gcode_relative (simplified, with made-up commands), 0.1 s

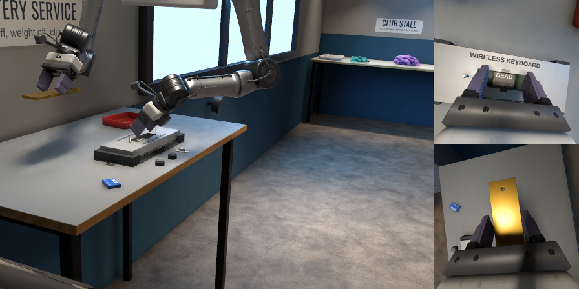R 447 -176 211, 64 -6 -76, -10 -99 0, 54. L 260 20 75, -7 -64 -77, -99 11 0, 64. Base. Camera 1587 646 442, -93 -26 -27, -29 96 5

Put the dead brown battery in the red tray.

T1 G91 G1 X0.0 Y0.0 Z0.0 A0.0 B0.0 C0.0 S43.8
T2 G91 G1 X0.6 Y0.0 Z-6.2
